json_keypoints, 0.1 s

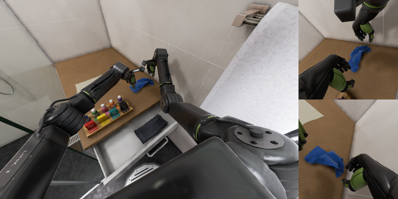R 682 -328 968, 0 -9 -100, 100 5 -1, 32, tips 15 24 124, 21 70 125, 4 70 126, -13 71 121, -27 72 109. L 619 -160 969, -3 -13 -99, -95 32 -2, 35, tips 15 -22 124, 21 -72 125, 4 -72 125, -13 -73 122, -28 -74 109. Base. Head -25 50. Camera 97 -34 1439, 58 -27 -77, -42 -91 0
{"right": {"points": [681.9, -317.4, 1087.3, 655.9, -329.4, 968.0, 707.3, -326.7, 967.6], "thumb": [14.8, 23.6, 124.2], "index": [21.2, 70.0, 125.3], "middle": [3.9, 70.3, 125.6], "ring": [-12.8, 70.8, 121.4], "little": [-27.3, 72.3, 108.9]}, "left": {"points": [622.1, -144.0, 1088.3, 592.5, -151.3, 969.0, 645.1, -168.9, 969.9], "thumb": [14.7, -21.7, 124.3], "index": [20.9, -71.9, 125.1], "middle": [4.3, -72.3, 125.4], "ring": [-12.8, -72.5, 121.9], "little": [-27.7, -74.3, 109.2]}, "base": [0.0, 0.0, 0.000], "head": [-0.437, 0.872]}

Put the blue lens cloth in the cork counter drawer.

{"right": {"points": [680.9, -317.6, 1087.7, 655.3, -329.6, 968.3, 706.3, -326.9, 968.0], "thumb": [15.0, 23.6, 124.1], "index": [21.1, 70.0, 125.3], "little": [-27.3, 72.5, 108.9]}, "left": {"points": [621.8, -144.0, 1088.6, 592.2, -151.2, 969.2, 644.9, -168.9, 970.2], "thumb": [14.8, -21.5, 124.3], "middle": [4.4, -72.4, 125.4], "ring": [-12.7, -72.6, 121.8], "little": [-27.7, -74.5, 109.2]}, "base": [36.3, 1.0, -0.017], "head": [-0.440, 0.872]}
